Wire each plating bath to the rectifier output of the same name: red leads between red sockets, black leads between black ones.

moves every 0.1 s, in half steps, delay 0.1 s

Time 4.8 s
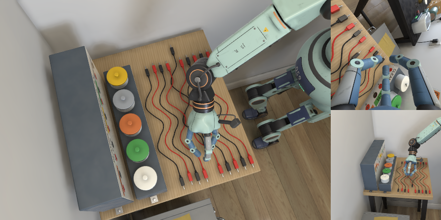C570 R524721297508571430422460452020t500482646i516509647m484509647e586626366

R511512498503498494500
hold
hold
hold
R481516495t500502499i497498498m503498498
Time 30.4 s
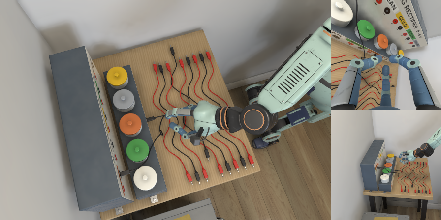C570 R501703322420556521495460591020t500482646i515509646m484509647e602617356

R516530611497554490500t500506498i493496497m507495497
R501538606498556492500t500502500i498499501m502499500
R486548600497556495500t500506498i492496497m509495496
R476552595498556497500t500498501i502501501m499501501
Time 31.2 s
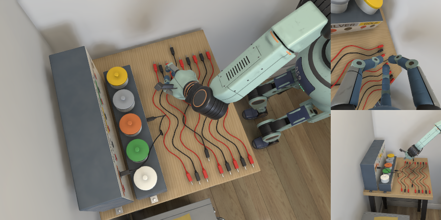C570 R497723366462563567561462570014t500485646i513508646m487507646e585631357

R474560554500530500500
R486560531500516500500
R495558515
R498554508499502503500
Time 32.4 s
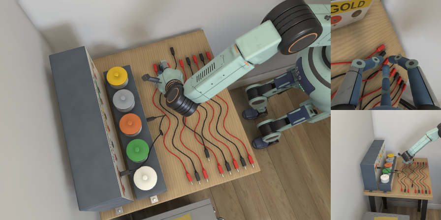C570 R492743379476564573574463557015t500485646i513508646m487508646e571649358

R493518527
R495520515
R499520505
R500514500
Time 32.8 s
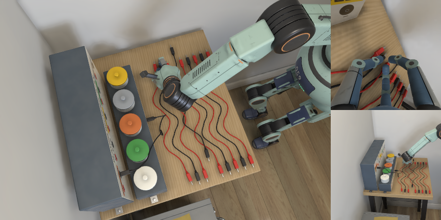C570 R490747384477564573573462556015t500485646i513508646m487508646e568652360

R503506501
R511502503
R520498507
R516484504
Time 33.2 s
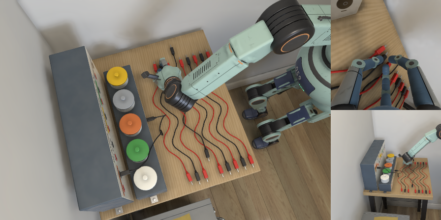C570 R492749384477564573573462556014t500485646i513508646m487507646e568652360

R503470498500502500500
R485474481500512500500
R466482464500522500500
R457492458500526500500
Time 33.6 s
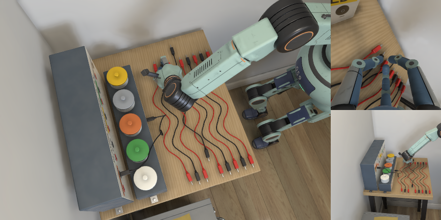C570 R491744382481564574576462552015t500485646i513508646m487508646e569651360

R461496460500524500500
R478498478500514500500
R493500492
R500498500501500502500
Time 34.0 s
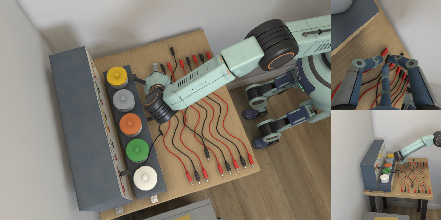C570 R485743375492565576583462541015t500485646i513508646m487508646e564666356

R500498500501500502500
hold
hold
R496508521500506500500
R492516539500512500500
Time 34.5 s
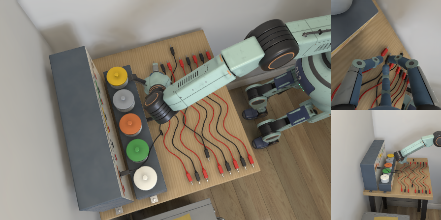C570 R485742375492564576583462541015t500485646i513508646m487508646e564666356

R492520546500514500500
R493518541500514500500
R497524527
R498526513
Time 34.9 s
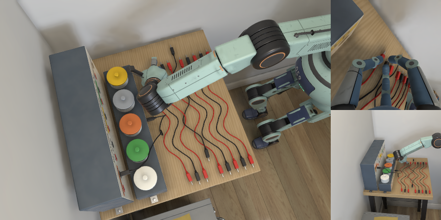C570 R484746384499564577587462532015t500485646i513508646m487508646e561673360

R496520505500492500500
R493512500500484500500
R495506499500482500500
R495504499500482500500m499499500
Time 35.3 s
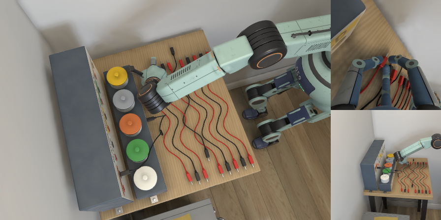C570 R483750386496564576585462536015t500485646i513508646m487508646e561673360

R495504499500482500500
R496506500500482500500t500499500
R497506499498488501500t500498501m499499501
hold
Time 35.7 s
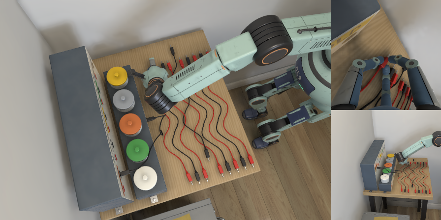C570 R482751386486564576579462547014t500487646i513508646m487509646e562667360

Rt500496502
Rt500498501m500498500
Rt500503499i494496497m506494496
R500506500t500508496i488493493m512491492
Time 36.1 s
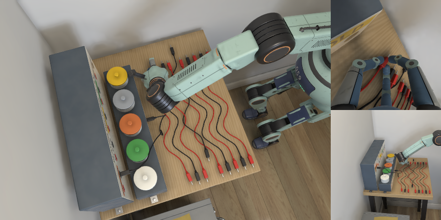C570 R481751385484564575579462549014t500487646i513508646m487509647e562666360

Rt500511495i485491491m516489490
Rt500510495m514490491
R501504502i494497497m513489492
hold
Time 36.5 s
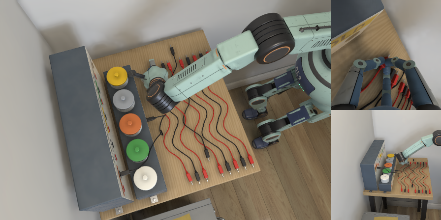C570 R481751385484564575579463549004t500489645i505502641m490509645e562666360

Rm513488491
hold
R501494502
R500482500
R505464497t500508496i497499499m510489493
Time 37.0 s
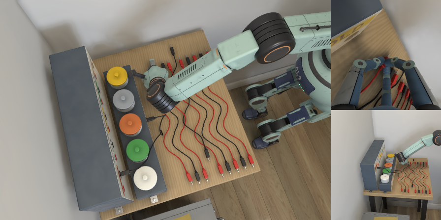C570 R482751385484564575579462549003t500489645i504502641m490509646e563666360

R512454493t500506497i501500501m508490495
R517450490
R516456491
R510472494m508490494
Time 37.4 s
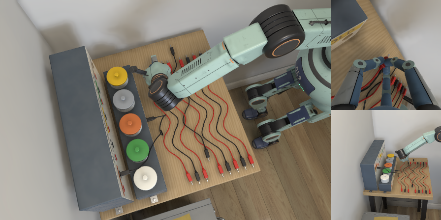C570 R484741384484565575579463549004t500488645i504502642m489508646e565658360

R503490498
hold
hold
R509492492502486499500
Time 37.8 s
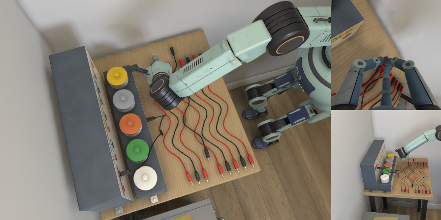C570 R485739383484565575579462549004t500488645i504502642m489508646e567655360

R521482481503470501500m507489494
R532472475501456502500
R537470472500450500500t500508496i499499499
R538470469500446500500t500509495i497498498m509488493
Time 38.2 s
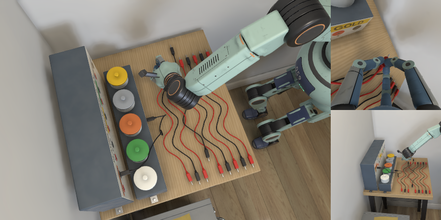C570 R489734379466563569564462566005t500488645i504502642m489508646e573644360

R535472468500446500500t500511495i496497497m511487492
R530478469500446500500t500511494m512487491
R525486467500446500500
R517494465501446502500
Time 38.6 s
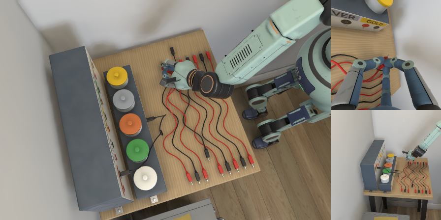C570 R495729372440563550533462586003t500488645i503501641m489507646e586628363

R510500464501448502500
R502506464500446500500t499509495i500500501m509488492
R498512460500446500500t499511494i499499499m511487491
R492520458501446502500t499511494i498498499m511486491
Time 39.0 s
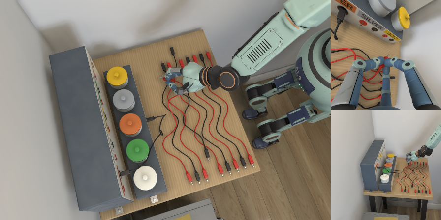C570 R497729363425562523496461592003t500488645i503501641m489507646e592621367

R485524458501446502500
R483528459500446500500t499512494
R480528461498450501500
R472532468498464501500
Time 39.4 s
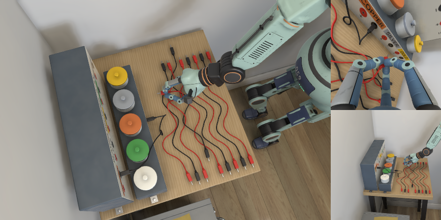C570 R494735353421561493462460583003t500488645i503501641m489507646e589623370

R463536475498480501500
R459538482t499510495i501500501m509487493
R462534487t499508496i504502502m507489494
R477520492501498502500t499509495
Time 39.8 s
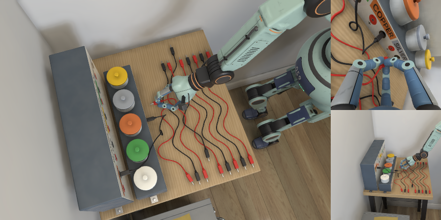C570 R487743348423561483451461578004t500488645i504501642m489507646e581630370

Ri498500499m509490494
Rt500505497i501501500m505494496
Rt500505498
hold
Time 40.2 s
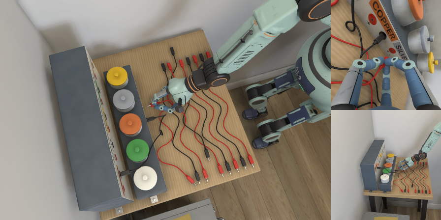C570 R485744347422561482451460577005t500488645i505503642m489508646e579633369

hold
hold
R498500501499500498500
R492498498500504493500
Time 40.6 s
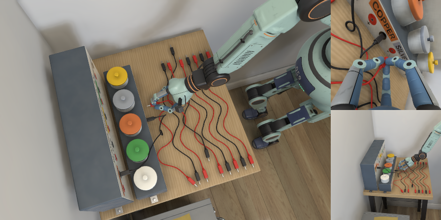C570 R485744347423561482451460577007t500488645i506503643m488508646e579633369

R485494495502506487500
R484494493501504490500
R485498495
R485500495
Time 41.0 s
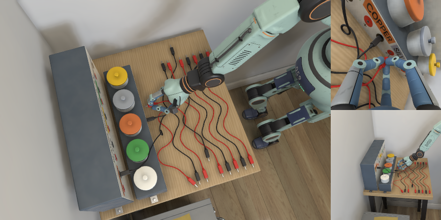C570 R482743346426566485451463579007t500488645i506503643m488508646e579633369

R486500496
hold
R497500499
hold
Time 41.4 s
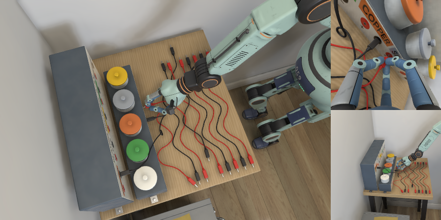C570 R480743346426566485451463579007t500488645i506503643m488508646e578634369

hold
Rt500506497i499500500m505492497
Rt500507496i497499499m507491496
Rt500508496i496498498m508490495
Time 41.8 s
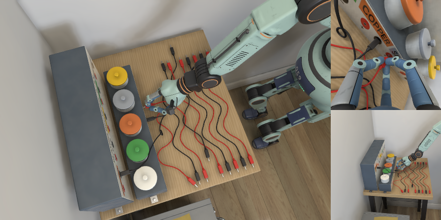C570 R480743345426566485451463579006t500488645i506503643m488508646e578634368

Rt500505498i501500501m505493497
R497500499t500506497i502501501m506492496
R493500500499500503500t499509495i496498497m510489493
R489502497499498503500t499512494i492496495m513487491
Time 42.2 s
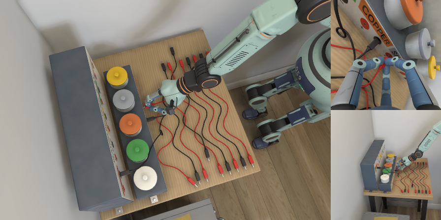C570 R480743345426566485451463579006t500488645i506503643m488508646e578634368

R486504496499498503500t499513493i490494493m515486489
R487504498t499515492i490494493m517485487
R489502497t499517490i489493491m520484485
R486504496t499518489i488493491m521484484
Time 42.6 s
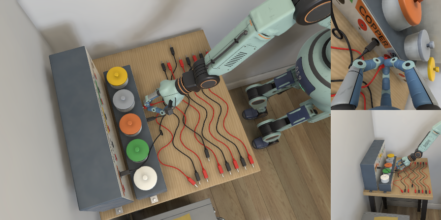C570 R478743345425564484451462578003t500488645i503502641m489507646e577635368

R485504495t499518489
R486504496t499518490i489494493
hold
hold
